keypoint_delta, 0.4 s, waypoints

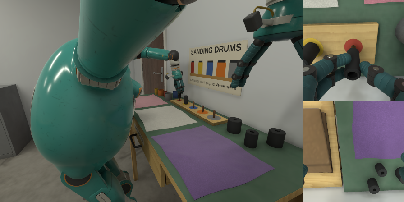R 239 64 285, 0 100 0, -33 0 94, 126, tips 0 -75 146, 12 74 147, -12 74 147. L 179 217 945, 17 98 4, -26 0 97, 12, tips 0 16 145, 12 -11 146, -12 -15 147. Base. Camera 1160, -1 28 96, 100 5 0

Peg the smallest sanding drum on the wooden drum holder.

R500500500 L500517500503501489497501512t500491497i500506498m500511496
